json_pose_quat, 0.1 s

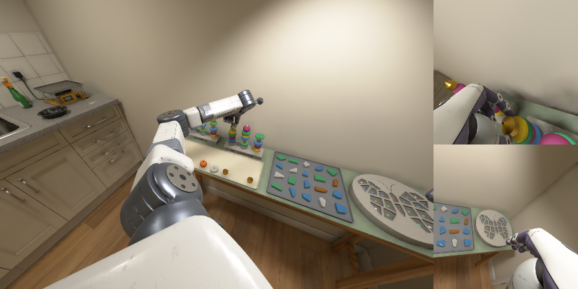R 477 31 424, 0 0 -100, 100 0 0, 96, tips 15 -12 123, 21 106 124, 4 106 125, -13 107 122, -28 104 102. L 494 657 159, 0 0 -100, -2 -100 0, 10, tips 5 -29 124, 23 -63 125, 6 -45 70, -10 -42 62, -22 -40 57. Base. Head 63 40. Camera 89 76 610, 35 68 -64, 89 -46 0
{"right": {"position": [0.477, 0.031, 0.424], "rotation": [0.000, -0.707, -0.707, 0.000], "gripper": 0.096, "thumb": [0.015, -0.012, 0.123], "index": [0.021, 0.106, 0.124], "middle": [0.004, 0.106, 0.125], "ring": [-0.013, 0.107, 0.122], "little": [-0.028, 0.104, 0.102]}, "left": {"position": [0.494, 0.657, 0.159], "rotation": [0.000, -1.000, 0.008, -0.001], "gripper": 0.010, "thumb": [0.005, -0.029, 0.124], "index": [0.023, -0.063, 0.125], "middle": [0.006, -0.045, 0.070], "ring": [-0.010, -0.042, 0.062], "little": [-0.022, -0.040, 0.057]}, "base": [0.000, 0.000, 0.000], "head": [1.094, 0.694]}

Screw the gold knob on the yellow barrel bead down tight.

{"right": {"position": [0.477, 0.031, 0.423]}, "left": {"gripper": 0.000, "thumb": [0.008, -0.047, 0.121], "index": [0.023, -0.047, 0.120], "middle": [0.006, -0.045, 0.069]}, "head": [1.092, 0.693]}
